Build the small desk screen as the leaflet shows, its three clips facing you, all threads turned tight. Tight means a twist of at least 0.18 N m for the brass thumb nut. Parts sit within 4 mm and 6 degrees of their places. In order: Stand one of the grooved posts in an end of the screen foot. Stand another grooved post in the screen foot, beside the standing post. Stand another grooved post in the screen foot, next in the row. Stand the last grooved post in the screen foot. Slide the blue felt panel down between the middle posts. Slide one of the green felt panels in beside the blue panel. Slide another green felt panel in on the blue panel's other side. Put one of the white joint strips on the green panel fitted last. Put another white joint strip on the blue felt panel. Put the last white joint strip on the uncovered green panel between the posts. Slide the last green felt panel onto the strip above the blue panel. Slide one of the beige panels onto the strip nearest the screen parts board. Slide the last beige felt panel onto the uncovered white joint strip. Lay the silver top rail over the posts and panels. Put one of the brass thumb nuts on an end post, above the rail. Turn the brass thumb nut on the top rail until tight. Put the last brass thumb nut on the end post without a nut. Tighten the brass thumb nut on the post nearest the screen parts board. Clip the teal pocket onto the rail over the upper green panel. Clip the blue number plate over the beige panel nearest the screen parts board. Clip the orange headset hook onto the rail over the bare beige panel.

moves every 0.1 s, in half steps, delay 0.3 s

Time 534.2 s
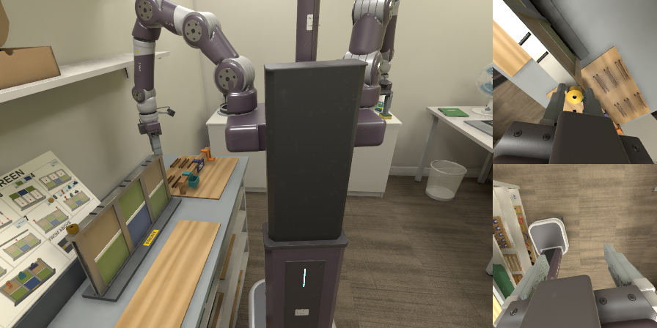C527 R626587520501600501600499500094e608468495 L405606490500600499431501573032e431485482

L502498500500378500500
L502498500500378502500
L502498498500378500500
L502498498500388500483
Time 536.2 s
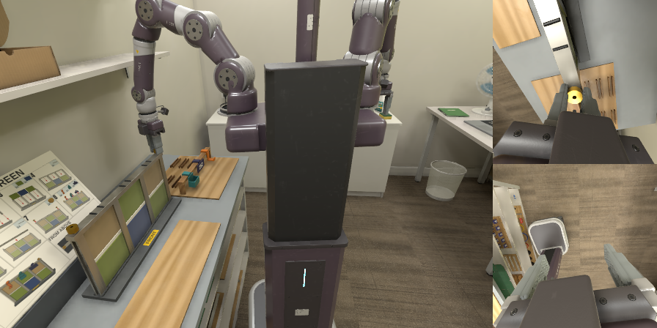C527 R626587520501600501600499500094e608468495 L405605490501600499433501575024e432485481

L502498500500622500500
L502498500500622500500
L502498500500622500500
L502498500500622500500
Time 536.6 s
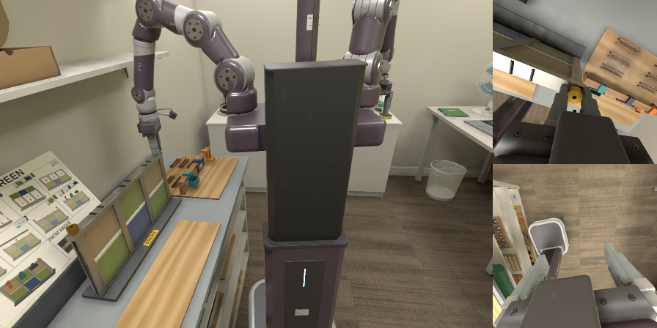C527 R626587520501600501600499500094e608468495 L405606490500600499515500599024e432485481

L502498498500622500500
L502498498500620500500
L502498498500620500500
L502498498500620500500
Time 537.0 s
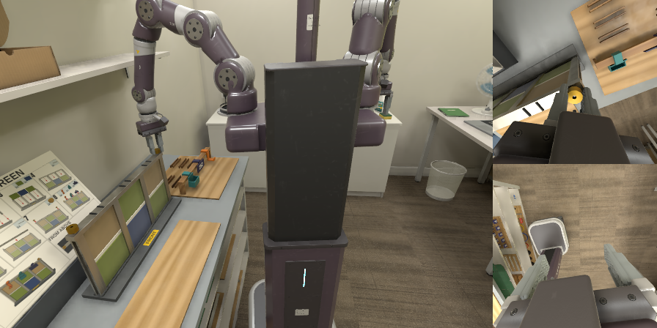C527 R626587520501600501600499500094e608468495 L405606490500600500581500559024e432485481

L502500498500620500500
L502500498500622500500
L502498498500622500500
L502498498500612500500
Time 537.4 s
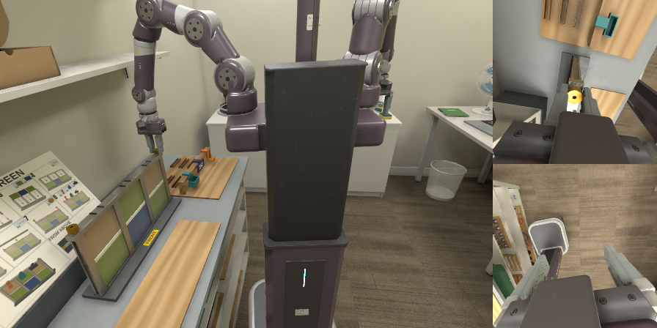C527 R626587520501600501600499500094e608468495 L405606490500600500594500465024e432485481

L502498498500572500500
L502498500500526500500
hold
hold
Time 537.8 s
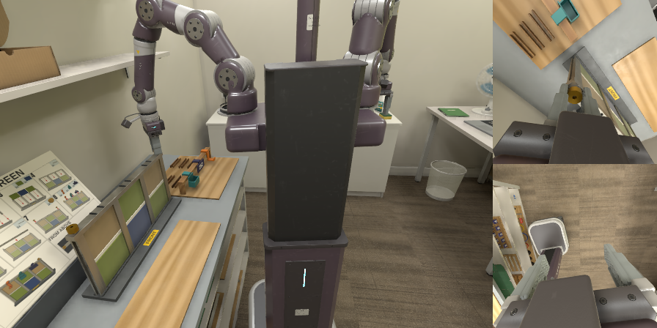C527 R626587520501600501600499500094e608468495 L405606490500600500543500410024e432485481

hold
hold
L502498498500500500510
L502498498500500500508
hold
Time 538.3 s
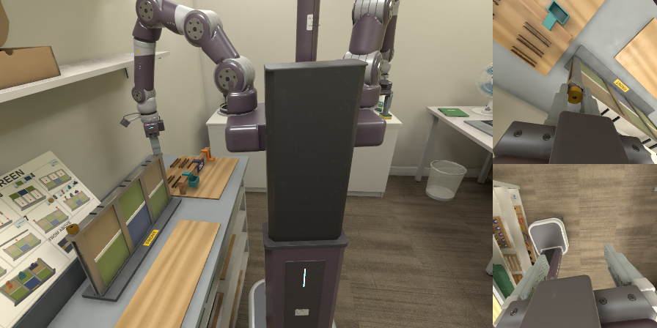C527 R626587520501600501600499500094e608468495 L405606490500600500533500406024e432485481

hold
L500500500500474500500
L500500500500426500500
L500498498500392500500
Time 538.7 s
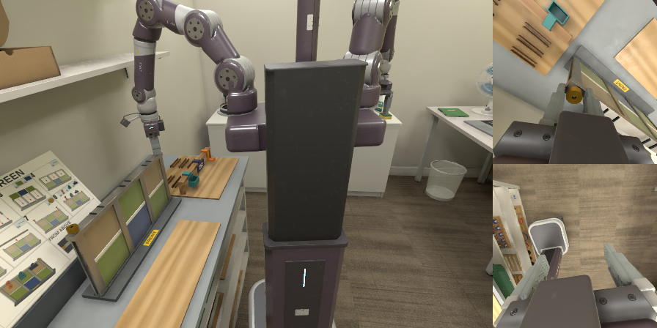C527 R626587520501600501600499500094e608468495 L405606490500600500533500406032e432485481

L502498498500380500500
L502498500500378500500
L502498500500378500500
L500498498500378500500
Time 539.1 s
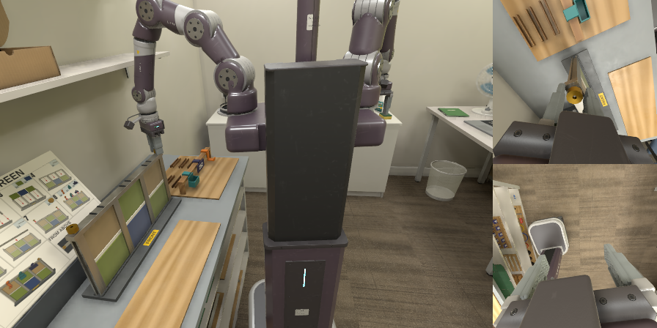C527 R626587520501600501600499500094e608468495 L405606490500600500578500437032e432485481

L500498498500380500500
L502498498500378500500
L502498500500380500500
L502498500500380500500
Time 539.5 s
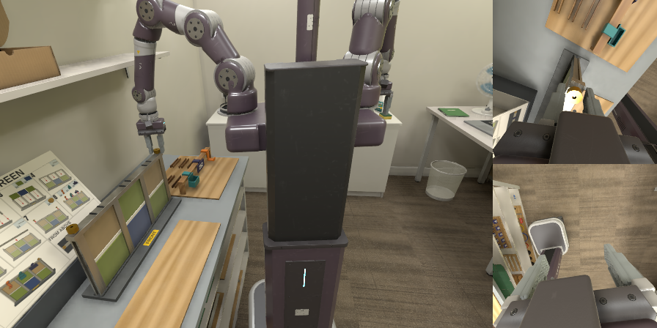C527 R626587520501600501600499500094e608468495 L405606490500600500598500522032e432485481

L502498498500380500500
L502500498502380500500
L502500498502380500500
L502498498500378500500
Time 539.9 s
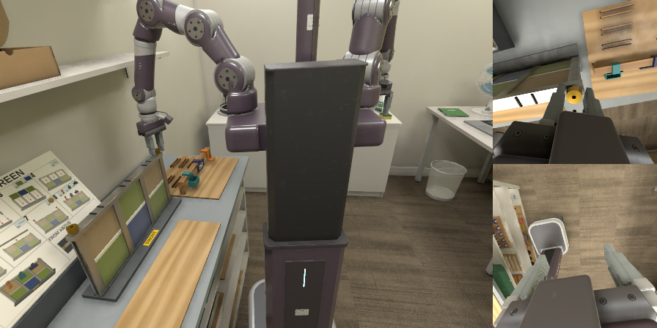C527 R626587520501600501600499500094e608468495 L405606490500600499545501589032e432485481

L502498498500380500500
L502498500500378500500
L500498500500378500500
L500498500500378500500
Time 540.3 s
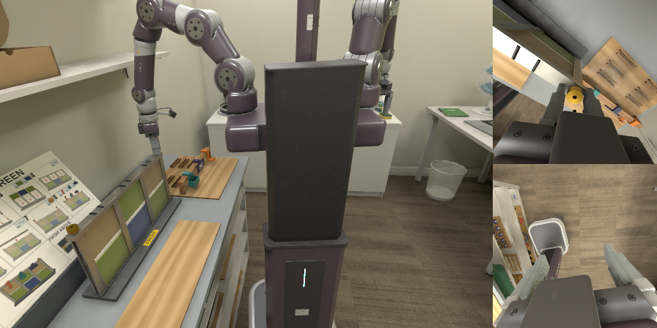C527 R626587520501600501600499500094e608468495 L405606490500600500450500586032e432485481

L502498498500380500500
L502498498500380500500
L500498498500380500500
L500498500500378502500
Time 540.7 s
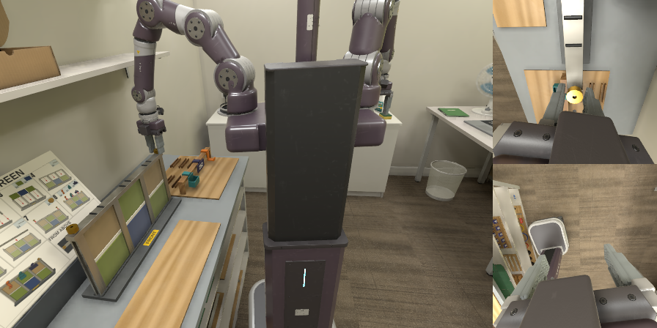C527 R626587520501600501600499500094e608468495 L405606490501600500403501526032e432486481

L500498500500378502500
L502498500500408500483
L502498498500454500500
L502498498500486500500
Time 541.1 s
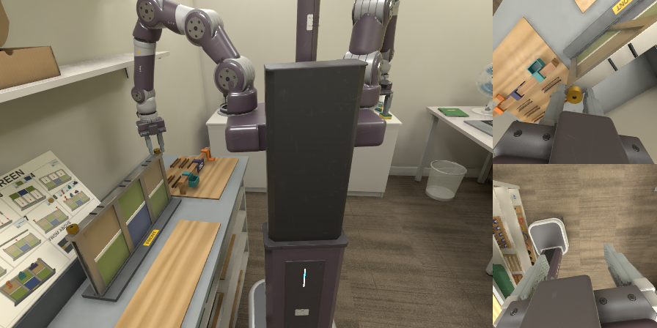C527 R626587520501600501600499500094e608468495 L405606490500600500419500441032e432486481

hold
L502498498500528500500
L502498498500574500500
L502498498500608500500
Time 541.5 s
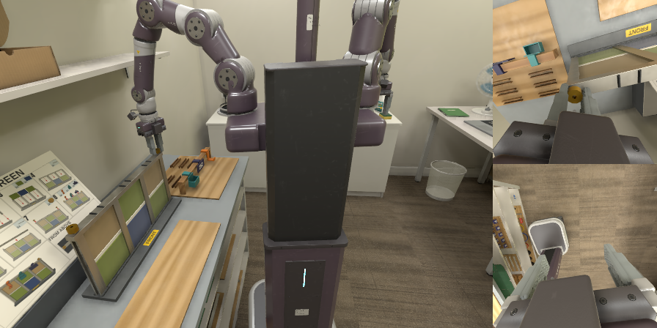C527 R626587520501600501600499500094e608468495 L405606490500600500442500418024e433486481

L502498498500620500500
L502498498500620500500
L502498498500620500500
L502498498500622500500
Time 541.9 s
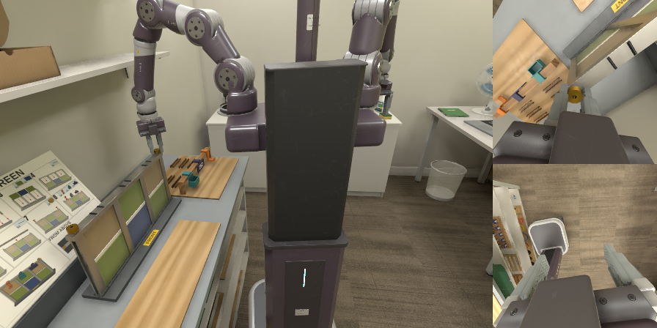C527 R626587520501600501600499500094e608468495 L405606490501600500404501474024e433486481

L502500498500622500500
L502498498500620500500
L502498498500620500500
L502498498500620500500
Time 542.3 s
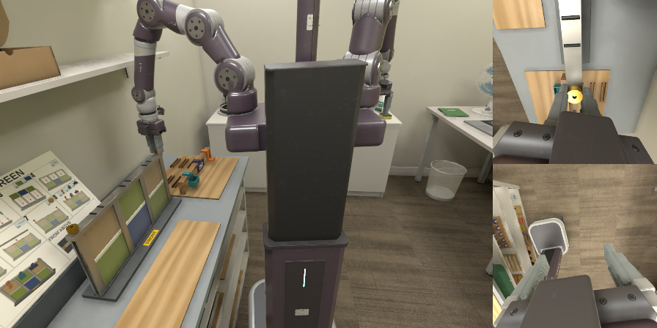C527 R626587520501600501600499500094e608468495 L405606490501600500413501549024e433486481

L502498498500620500500
L500498498500620500500
Re500500498 L500498500500620500500e492498502
L500498500500620500500
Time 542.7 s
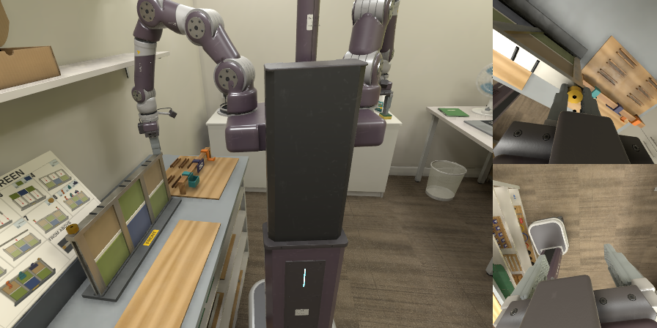C527 R626587520501600501600499500094e608468495 L405606490500600500493500600024e433486481

L500498500500622500500
L500498500500622500500
L502498500500622500500
L502498500500620500500
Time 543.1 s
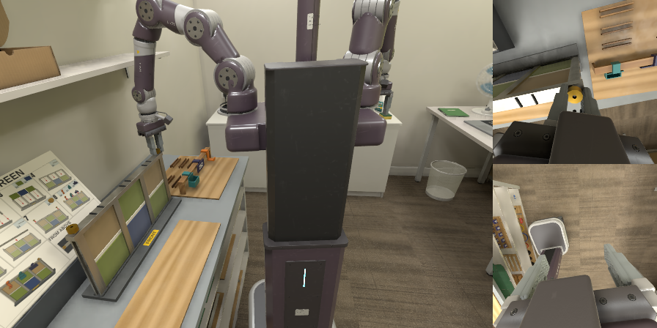C527 R626587520501600501600499500094e608468495 L405606490500600500564500577024e432485481

L502498500500620500500
L502500500500622500500
L502500500500624500500
L502500500500596500500
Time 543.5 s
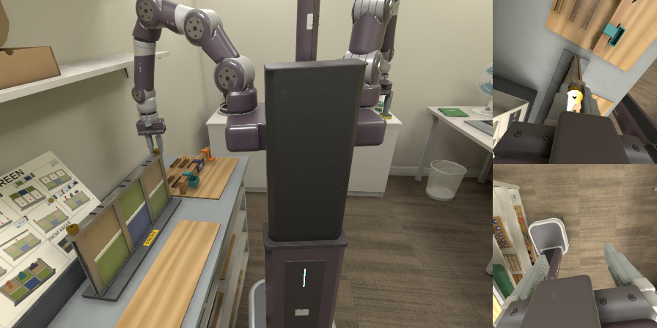C527 R626587520501600501600499500094e608468495 L405606490500600500600500499024e432485481

L502498498500548500500
hold
L500498498500504500500
hold
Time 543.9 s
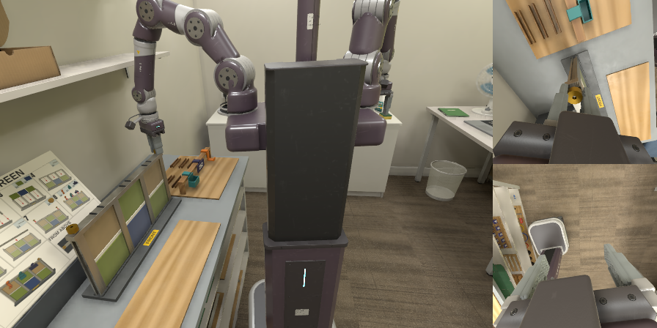C527 R626588520501600501600499500094e608468495 L405606490500600500573500432024e432486481

L500498498500504500512
hold
hold
hold
L502492500
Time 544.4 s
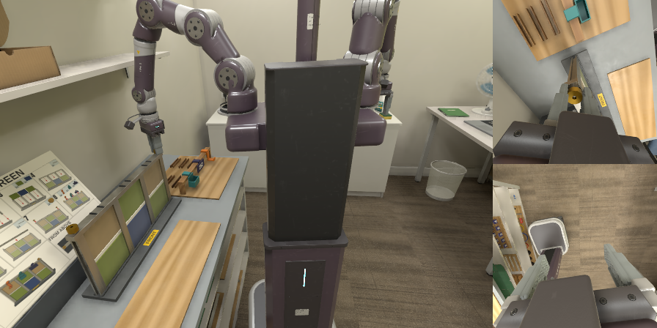C527 R626588520501600501600499500094e608468495 L405606490500600500572500430035e432486481

L502478500
L506476504500496500500
L511486509500492500500
L517512525502484502512
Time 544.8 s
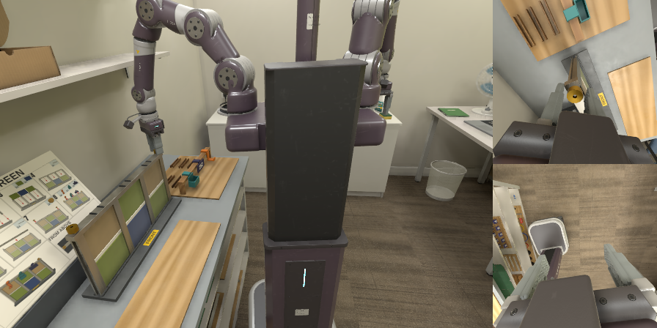C527 R626587520501600501600499500094e608468495 L405604490500600500571500429036e433484481

L527542547502472504500
L538564562502464502500
L542576572502458502500
L544584572504456504500
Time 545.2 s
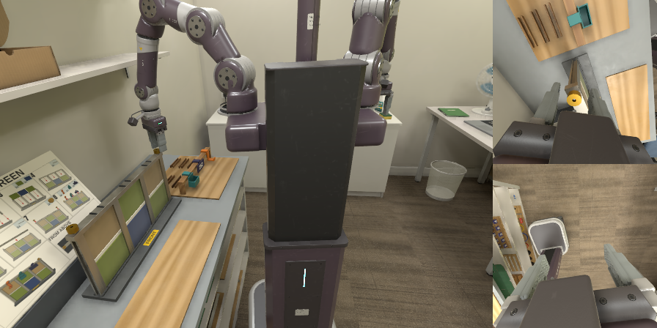C527 R626587520501600501600499500094e608468495 L408607496499600500579501439048e434486485

L542584570504458504500
L538576560502464504500
L531568548502470504500
L524556533502478504500
